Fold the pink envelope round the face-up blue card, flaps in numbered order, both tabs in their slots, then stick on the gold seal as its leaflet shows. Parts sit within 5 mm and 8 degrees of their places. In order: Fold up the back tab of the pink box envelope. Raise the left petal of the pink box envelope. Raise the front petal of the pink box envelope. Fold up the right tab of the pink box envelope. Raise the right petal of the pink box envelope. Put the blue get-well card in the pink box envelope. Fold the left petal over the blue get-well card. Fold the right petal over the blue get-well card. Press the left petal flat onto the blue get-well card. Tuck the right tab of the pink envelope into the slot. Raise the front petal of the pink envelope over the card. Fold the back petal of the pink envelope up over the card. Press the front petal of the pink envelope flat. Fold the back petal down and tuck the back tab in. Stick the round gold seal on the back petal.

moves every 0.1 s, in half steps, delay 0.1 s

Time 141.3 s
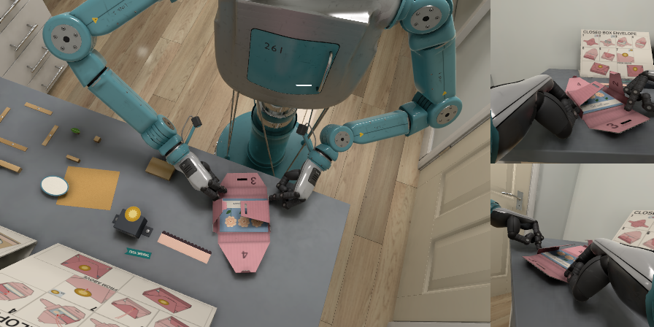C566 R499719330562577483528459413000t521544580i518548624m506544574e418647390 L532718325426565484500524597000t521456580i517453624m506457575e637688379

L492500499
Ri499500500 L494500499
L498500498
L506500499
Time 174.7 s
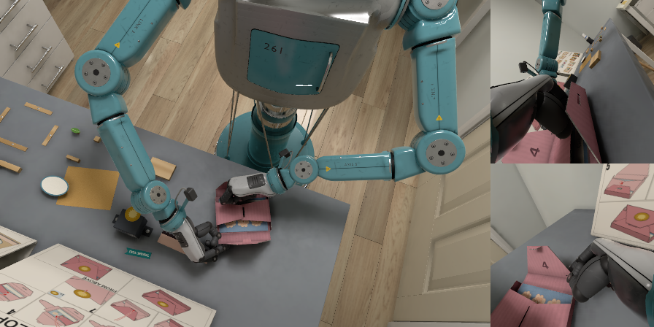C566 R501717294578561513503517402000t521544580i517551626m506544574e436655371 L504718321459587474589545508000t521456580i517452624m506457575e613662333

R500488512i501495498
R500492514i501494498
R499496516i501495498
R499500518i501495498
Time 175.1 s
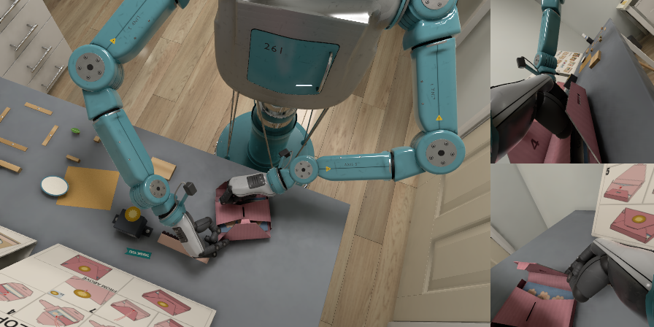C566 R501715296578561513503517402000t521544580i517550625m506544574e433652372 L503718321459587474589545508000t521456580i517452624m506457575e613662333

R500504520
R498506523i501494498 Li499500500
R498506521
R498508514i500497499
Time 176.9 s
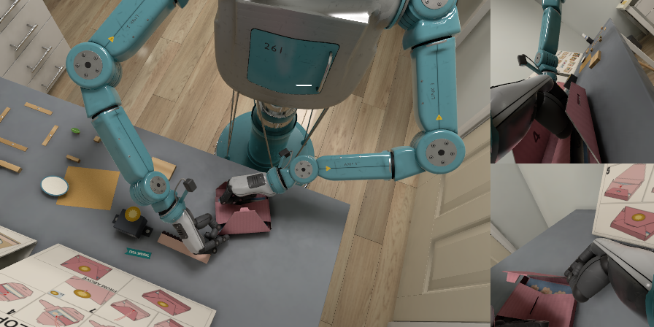C566 R501716297578561513503518402000t521544580i517549625m506544574e433653372 L504718321459587474589545508000t521456580i517452625m506457575e613662333

R471500483489500504500 L500492502i500502499
R458484501475500506500i500499500e469498530 L501474506500498498500
R459468532461498509500 L505456507500492498500i500501500
R470458562453498512500 L514448510500484498500e512474490
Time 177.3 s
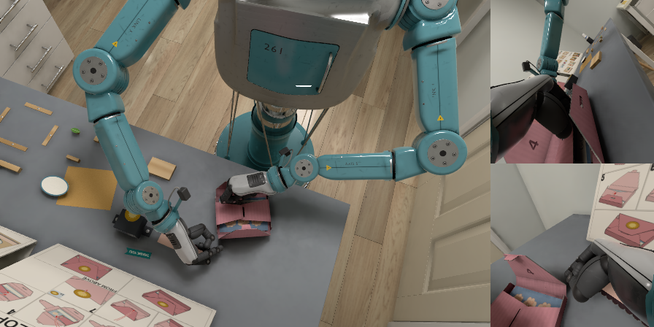C566 R496715292577563508503509400000t521544580i517549625m506544574e433655374 L504716321459587474589544508000t521456580i517454624m506457575e613660332

R496464580449498513500 L529440517498474498500e524480496
R519484584453498510500 L545436527498466498500i500499500e531490503
R528508564461496509500 L558450543498464498500e531512513
R521526537471498507500 L561476556498464498500e520536523
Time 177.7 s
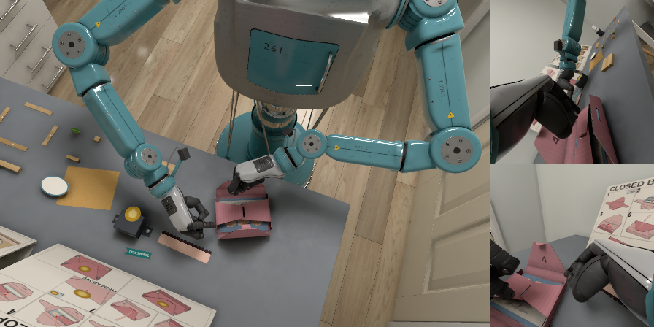C566 R494709306571569487505476403000t521544580i517547624m506544574e421655391 L510704325466588466587543523000t521456580i517453624m506457575e618656332

R511530516484500503500 L543516559498464498500i500501500e496562533
R503524506494500499500 L524544553500466498500i500502499e472574539
R500514500 L501550528500472498500i500501500e463562533
L488542502498478498500i500499500
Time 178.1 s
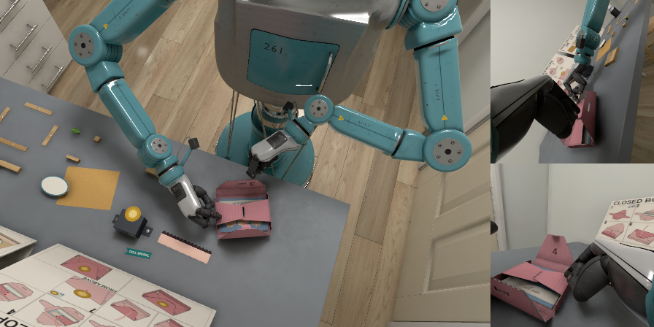C566 R496714311569569477507463408000t521544580i517547624m506544574e424667400 L520705336476588458579543544000t521456580i517453624m506457575e618667338

L489526494
L495510497
Ri500502501
Li500498501
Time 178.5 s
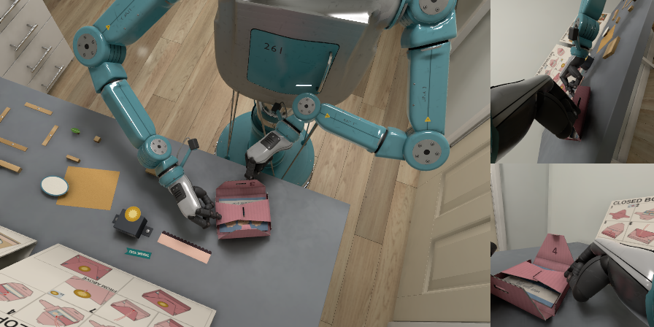C566 R496714310569568477507462408000t521544580i517546624m506544574e425669401 L518710336481587455575543551000t521457580i518455624m506457575e613672341

Ri499503501
hold
Li499498500
hold
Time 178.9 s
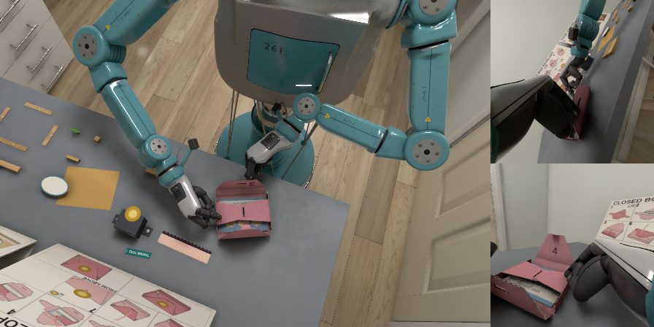C566 R496714311569568477507462408000t521544580i517547624m506544574e425669401 L518710336481587455575543551000t521456580i518453624m506457575e613672341

hold
L501498494i500498501
L504498487i500498501
Ri499503501 L504496477
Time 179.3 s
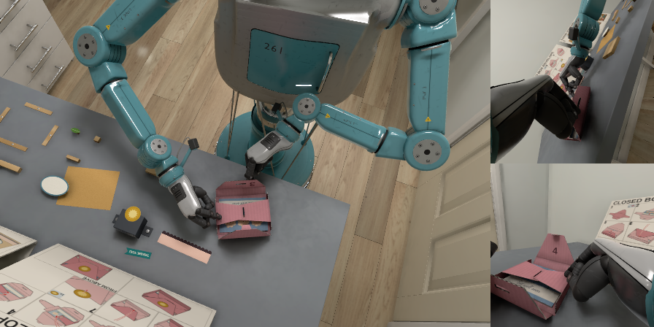C566 R496714311569568477507462408000t521544580i517548624m506544574e425669401 L518710335481587455575543551000t521456580i518454624m506457575e614672341

L503494471
L502496467i499499500
L502502467
Ri500501500 L505508469i499498501
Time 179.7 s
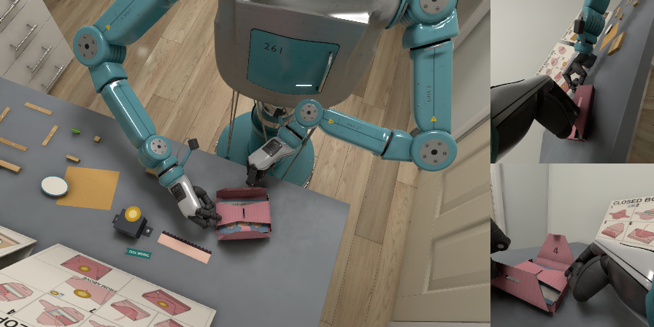C566 R496714311569568477507462408000t521544580i517549625m506544574e425669401 L519709330481587455575543551000t521456580i518454624m506457575e616670339

L505510473e507488493
L506512477i499497501
Ri500499500 L505514483
Ri500498500 L503510491
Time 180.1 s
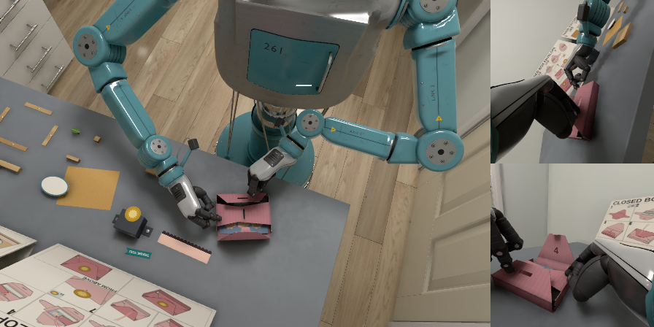C566 R496714310569568477507462408000t521544580i517550625m506544574e425669401 L520711324481587455575543551000t521456580i517452625m506457575e618668338

Re505508505 L501504496
Re510516510
Ri500498499e513522514
Re515526518 Li500501500
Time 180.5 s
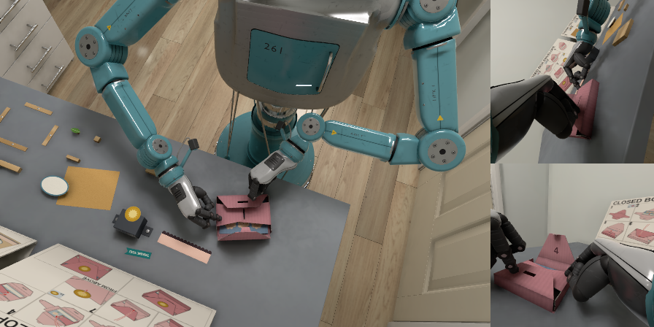C566 R496714310569569477507462408000t521544580i517550625m506544574e426670402 L520712323481587455575543551000t521456580i517451625m506457575e618668338

Ri500497499e520532521
Re526536522
Re530536523 Li500502499
R500494502e519522515 L500504498
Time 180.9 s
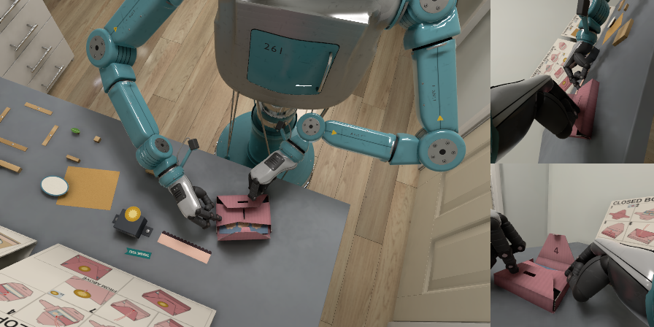C566 R496714310569569477507462408000t521544580i517550625m506544574e430677406 L520712323481587455575543551000t521456580i517451625m506457575e618668338

R498480500502500502500i500496499 L501506496i500502499
R491464481513498504500i500498499
R486458458528498507500i500501500 Li500503499
R501454427543500515500i500501501
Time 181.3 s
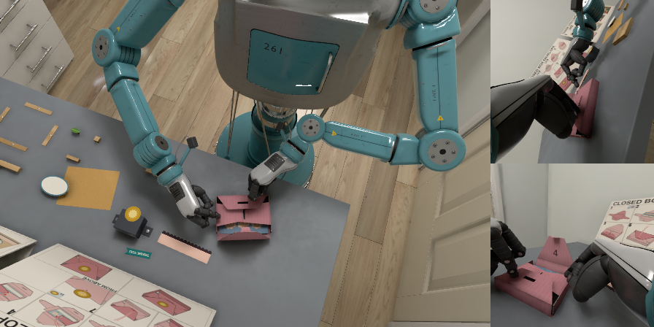C566 R495711310568570480508466406000t521544580i518546624m506544574e431678407 L520712323481587455575543551000t521456580i517452624m506457575e618668338

R527452402558502520500
R561458410563502521500i500502501
R589472442561502522500
R587490485552502519500
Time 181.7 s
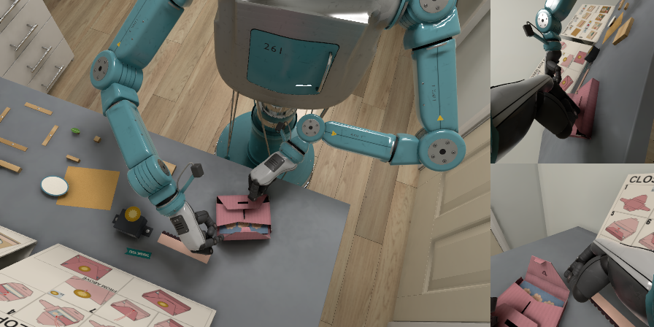C566 R500702293560580509510504401000t521544580i518547624m506544574e439669379 L520713323481587455575543551000t521456580i517453624m506457575e618668338

R566502515539502515500 Li500503499
R535508528524500510500
R512504532 L500502500
R500502536496500501500 Li500501499
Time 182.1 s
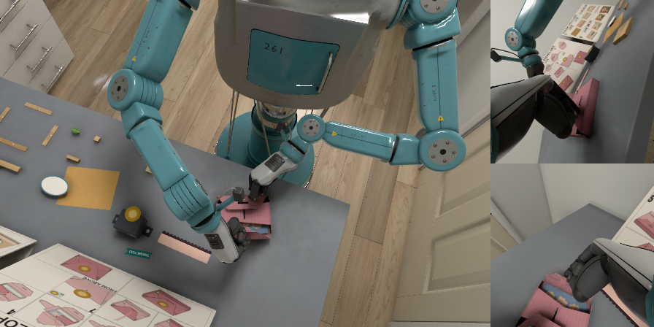C566 R514701295551580532506534406000t521544580i518548625m506544574e451663365 L520713323481587455575543551000t521456580i517453624m506457575e618668338

R495504543486500498500
R496508547473500497500 Li500502499
R496512547463500496500 Li500501500
R498516545459498497500
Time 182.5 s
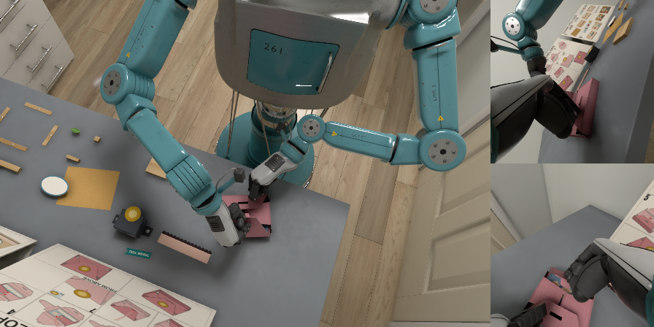C566 R513702303551582524506524403000t521544580i518548625m506544574e444668374 L520713323481587455575543551000t521456580i517453624m506457575e618668338

R497518543457498495500i499500500
R498520537457500495500 Li500502499
R498522533459500497500
R498522525461500497500 Li501503498
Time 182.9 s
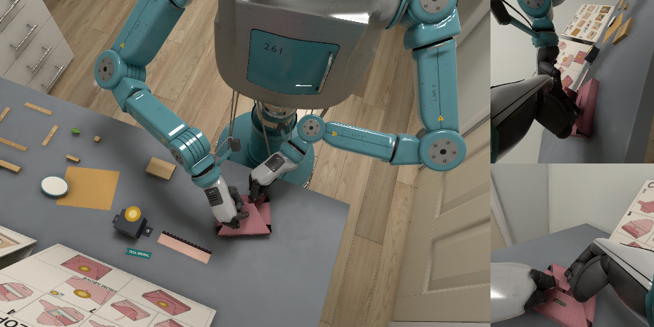C566 R513706311553585498507493400000t521544580i517548625m506544574e437676390 L520713323481587455575543551000t521456580i517453624m506457575e619668338

R499520518465500496500
R500512510477500498500 Li500502499
Li500503499
hold
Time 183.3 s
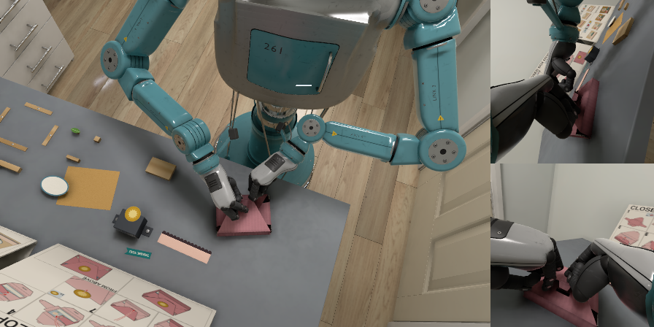C566 R513709314555581478507470405000t521544580i517548625m506544574e436681403 L520713323481587455575543551000t521456580i518454623m506457575e618668338

Li501504499
Ri500499500 Li501504498
Li501506497
Li501506497
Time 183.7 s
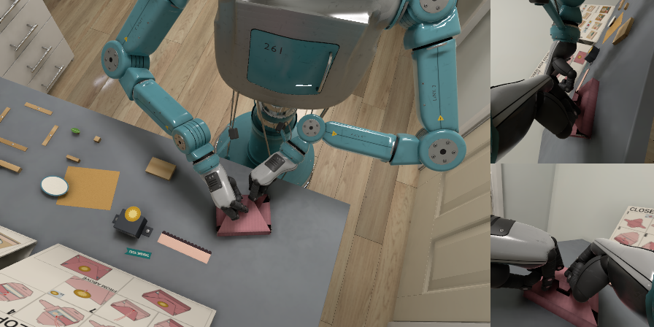C566 R513709314555581478507469405000t521544580i517548625m506544574e437682403 L520713323481587455575543551000t521456580i518456623m506457575e618668338

Li501505498
Li501505498
hold
Ri500499500
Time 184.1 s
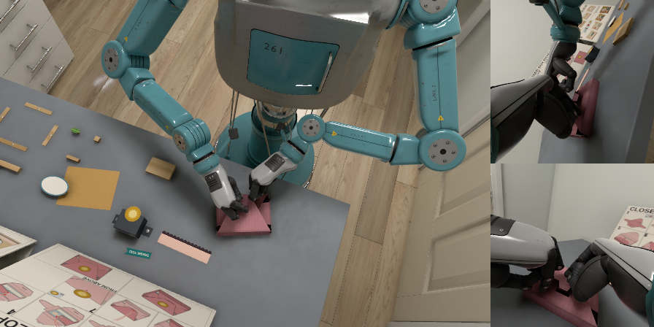C566 R513709314555581478507469405000t521544580i517548624m506544574e437682403 L520712323481587455575543551000t521456580i519460621m506457575e618668338

hold
Li500502499
R500502500
R500506498i500501500 L500504500i500501499
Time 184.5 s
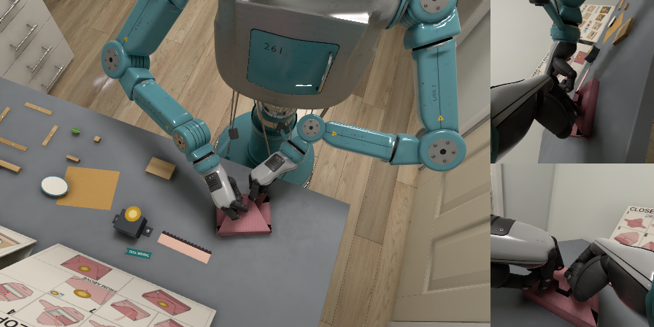C566 R513709314555581478507469405000t521544580i517547624m506544574e437682403 L520712323481587455575543551000t521456580i519461621m506457575e618668338

R500508498
R500510498 L500506500
R500508498 Li500501500
hold
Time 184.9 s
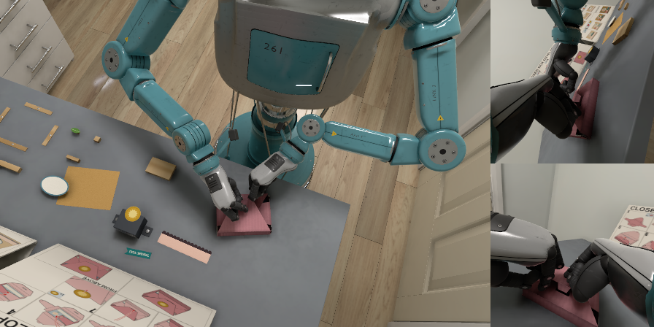C566 R513711314555581478507469405000t521543580i518545623m506544574e437682403 L520713323481587455575543551000t521456580i519460621m506457575e618668338

hold
Ri499503501
Li499500500
Ri499504501
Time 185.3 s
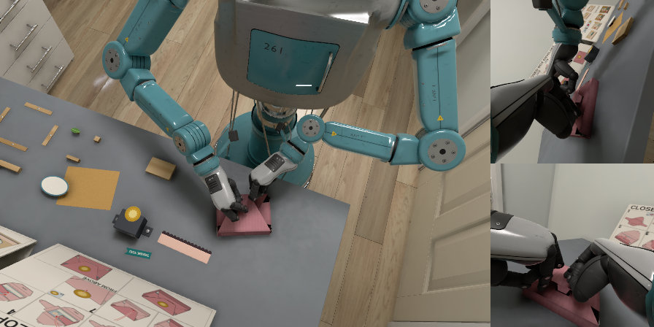C566 R513711314555581478507469405000t521543580i518545623m506544574e437682403 L520713323481587455575543551000t521456580i519460621m506457575e618668339

Ri499504501 Li499499500
L500502498
Ri499505501 Li499498501
hold
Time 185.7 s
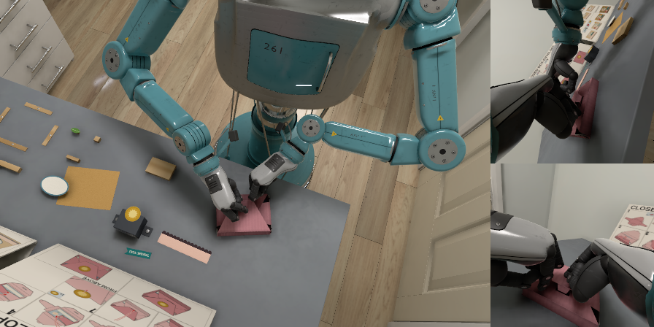C566 R513711314555581478507469405000t521543580i518546624m506544574e437682403 L520713323481587455575543551000t521456580i519460621m506457575e618668339

hold
Ri499505502 Li499499500
Ri499506502 Li499498500
R500502500498500500500
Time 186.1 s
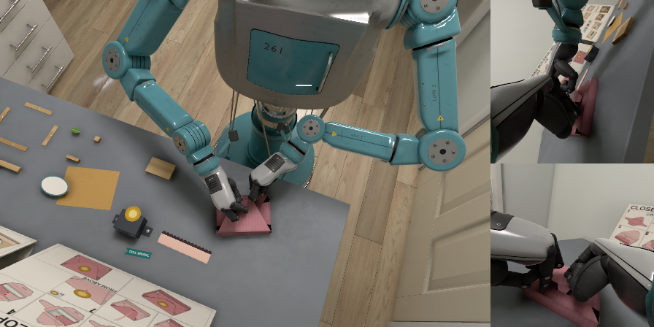C566 R513711314555581478507469405000t521544580i517547624m506544574e437682403 L520713323481587455575543551000t521456580i518458622m506457575e618668339

R501502496494500499500
R501502494490500500500 L500502502
R501502494488500500500 Li499499501
R499502494490500500500i500499500 L498500502
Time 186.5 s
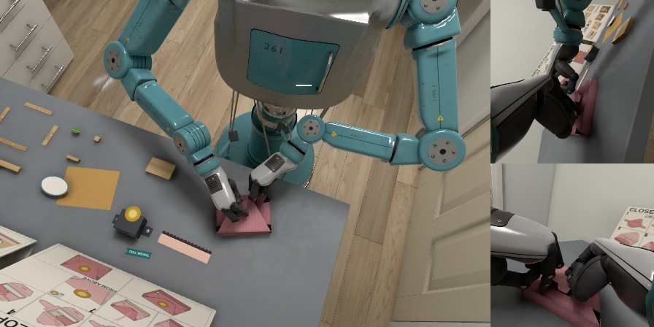C566 R513711313555580475507465406000t521544580i517551626m506544574e438683404 L521713323481587455575543551000t521456580i518457622m506457575e618668339

Li499501500
R500502498i500499500 Li500502499
L500502500
Ri500498499
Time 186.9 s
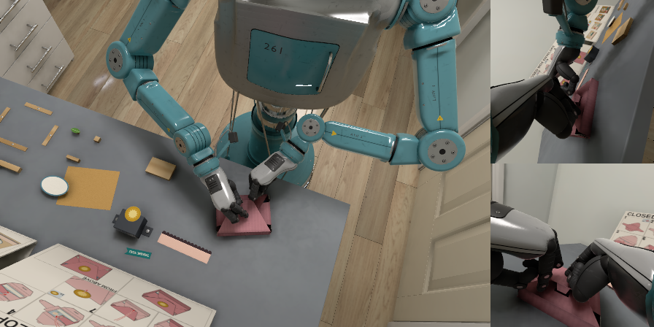C566 R513711312555578471507461408000t521544580i517550625m506544574e439684405 L520713323481587455575543551000t521456580i518457623m506457575e618668339

hold
hold
Li500502499
hold
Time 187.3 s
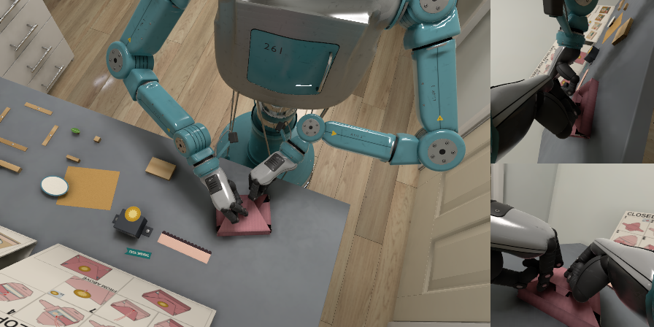C566 R513711312555578471507461408000t521544580i518546624m506544574e439684405 L520713323481587455575543551000t521456580i518457623m506457575e618668339

hold
R500502490 Li500503499
R498504480i499503501
R500504476
R500504476
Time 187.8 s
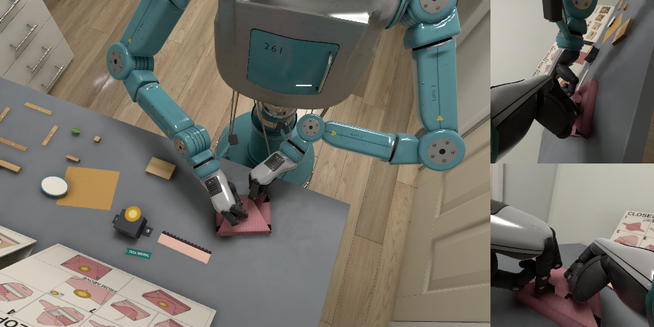C566 R513712310555578471507461408000t521544580i518546624m506544574e439684403 L520713323481587455575543551000t521456580i518457623m506457575e618668339

R498506476i499504501 Li500501499
R498506478
R500504486i499504501
hold
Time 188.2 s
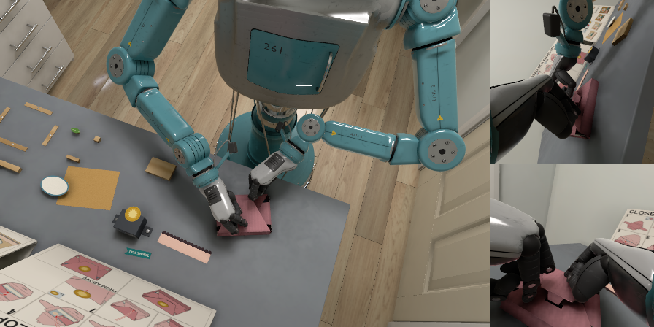C566 R512713305555578471507461408000t521544580i517546624m506544574e440683399 L520713323481587455575543551000t521456580i518457622m506457575e618668339

Li500502499
Ri499505501 Li500503499
R500502500i499506501
Li500504498
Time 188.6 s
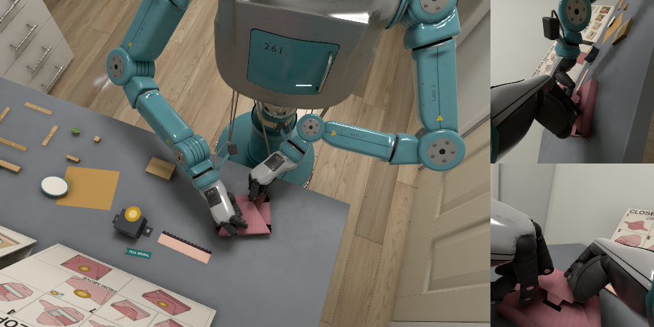C566 R512713305555578471507461408000t521544580i517547624m506544574e440683398 L520713323481587455575543551000t521456580i518457622m506457575e618668339

Ri499506502
Ri498507502
Ri499505501 Li500503499
hold
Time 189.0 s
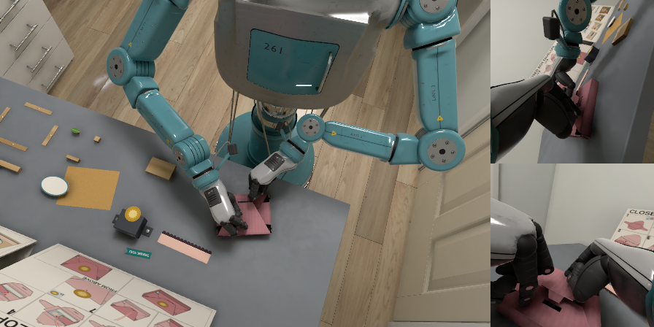C566 R512713305555578471507461408000t521544580i517550625m506544574e440683399 L520713323481587455575543551000t521456580i518458622m506457575e618668339

hold
hold
Li500502499
hold
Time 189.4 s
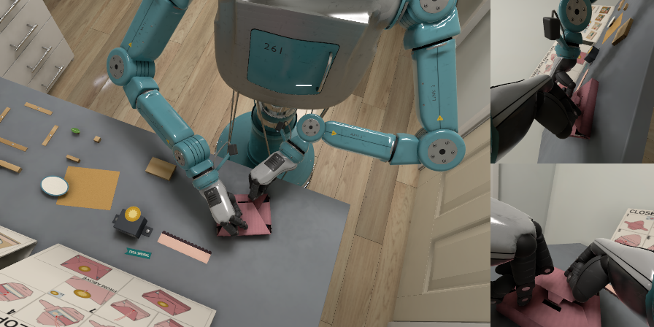C566 R512713305555578471507461408000t521544580i517548625m506544574e440683398 L520713323481587455575543551000t521456580i518459622m506457575e618668339

R500502498 Li500501499
R499502494 L502504498
R501504492 Li499500500
Ri499505501
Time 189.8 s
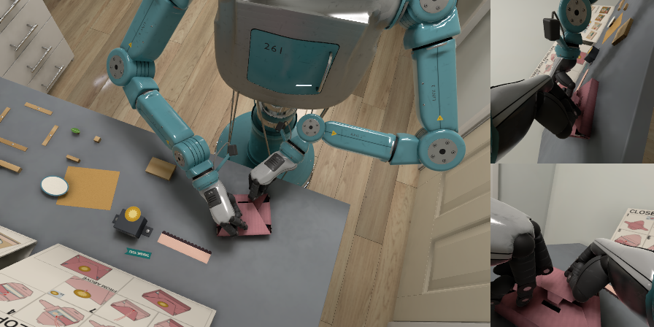C566 R512713304555578471507461408000t521544580i517548624m506544574e440683398 L520713323481587455575543551000t521456580i518458622m506457575e618668339

Li500501500
R499502504i499506501
R499500506e494498503 Li499499500
R499500508i499506501e495498505
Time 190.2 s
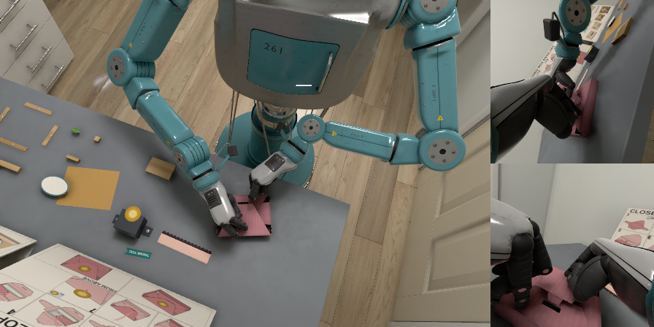C566 R512713304555578471507461408000t521544580i517549625m506544574e440683398 L521713323481587455575543551000t521457580i518458622m506457575e619668339

R501500508i499506501e497500505 Li499498500
Li499497501
hold
Ri499505501
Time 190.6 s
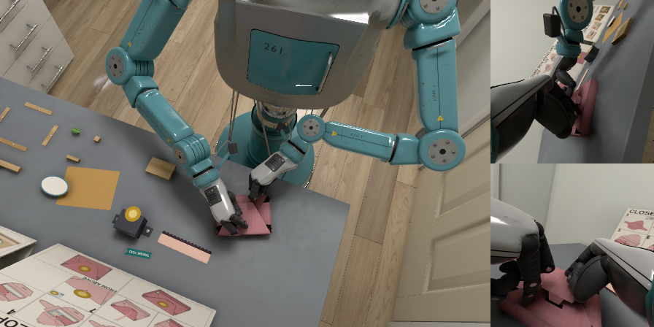C566 R512713305555578471507461408000t521544580i517550625m506544574e440683399 L521713323481587455575543551000t521456580i518456623m506457575e619668339

Li499500500
hold
Li500501499
Li500502499
hold
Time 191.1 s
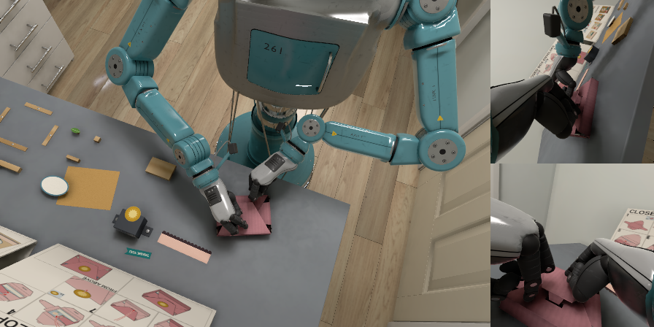C566 R512713305555578471507461408000t521544580i517550625m506544574e439682399 L520713323481587455575543551000t521456580i518455623m506457575e619668339

Li500501500
Li500502499
Li500503498
Li501504498
R500502500 Li500503499
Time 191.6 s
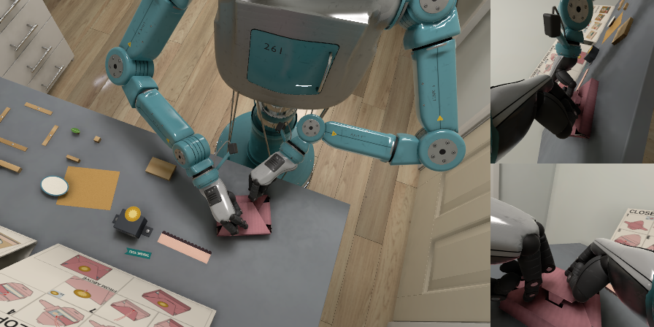C566 R512713305555578471507461408000t521544580i517550625m506544574e439682399 L520713323481587455575543551000t521456580i518456622m506457575e618668339

L500504502i500503499
R498504502 L501504504i501505498
R499504504 Li501506497
Li501506497
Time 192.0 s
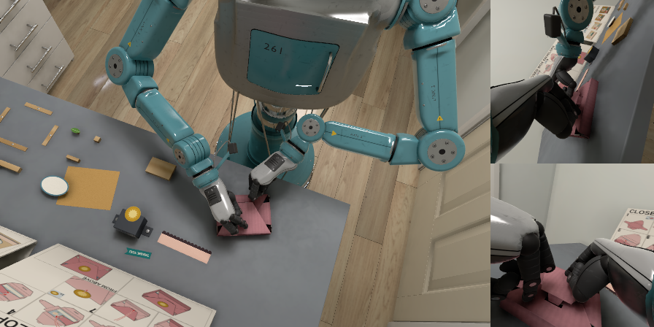C566 R512713306555578471507461408000t521544580i517550625m506544574e439683399 L520713323481587455575543551000t521456580i518457622m506457575e618668339

R500504500 L500504502
Li501505498
hold
hold
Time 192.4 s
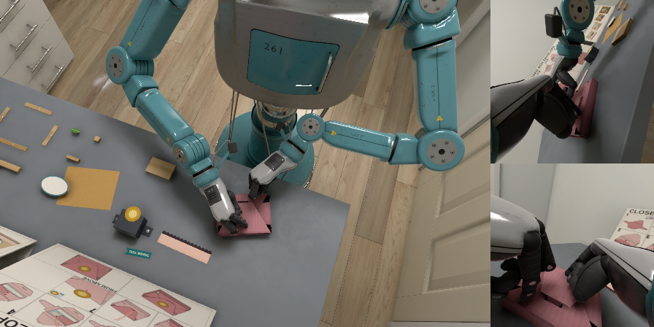C566 R512713306555578471507461408000t521544580i517550625m506544574e439683399 L520713323481587455575543551000t521456580i519459622m506457575e618668339

Ri499504500
hold
Li500503498
hold
Li500502499
hold
Li500502499
hold
Li500501499
hold
R500504500
Li500502499
L500500500
L500496500i500503499
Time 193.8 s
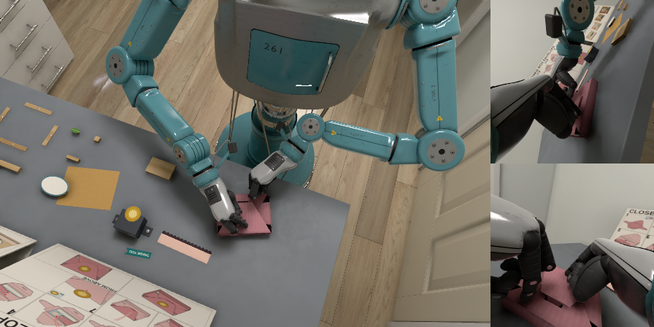C566 R512713306555578471507461408000t521544580i517550625m506544574e439683399 L520713324481587455575543551000t521456580i518459621m506457575e618668339

L504488499
L506480499i499497502
R498496500 L512474500i498493503
R496486501 L514474500i499493503
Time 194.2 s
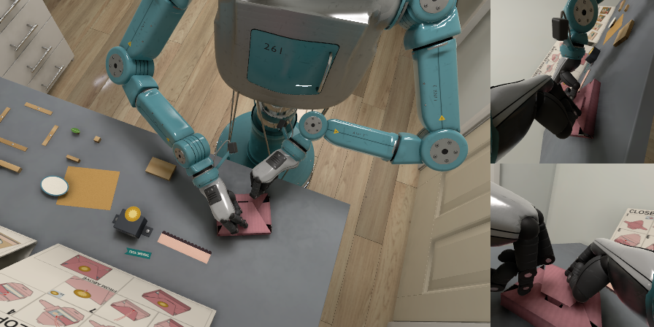C566 R512713306555578471507461408000t521544580i517550625m506544574e439683400 L521710324481587455575543551000t521456580i518458622m506457575e619667338

R489472498 L510484500i500498501
R482462499i500499500 L504494499
R470458501i500498500 Li500498501
R466464502
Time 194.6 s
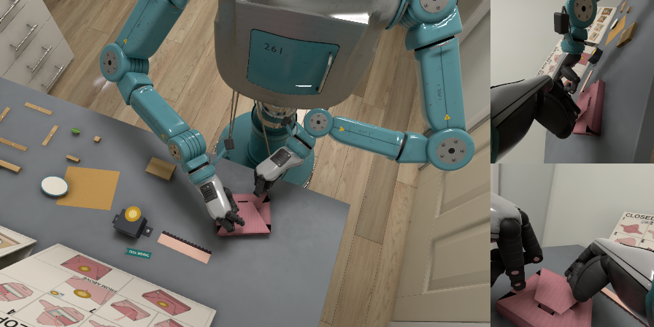C566 R509707306555578471507461408000t521544580i517549625m506544574e437680399 L523707323481587455575543551000t521456580i518454624m506457575e621666338

R478478502
hold
hold
hold
hold
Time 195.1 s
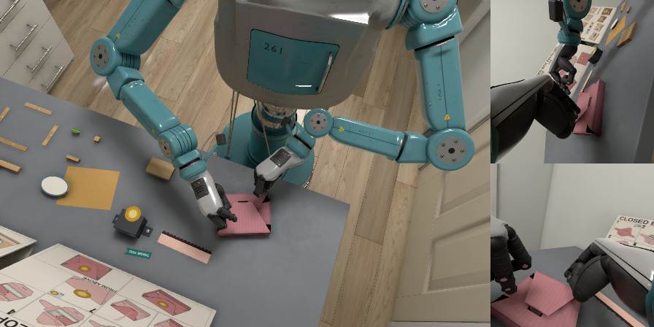C566 R506703306555578471507461408000t521544580i517547624m506544574e432676400 L523707324481587455575543551000t521456580i518453624m506457575e621666338

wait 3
Rt500501509i499511503m499500505
Rt498492530i500530505m499504523
Rt495467542i503546502m499526543
Rt495450532i504547497m500551543
Rt497456513i506531496m500557525
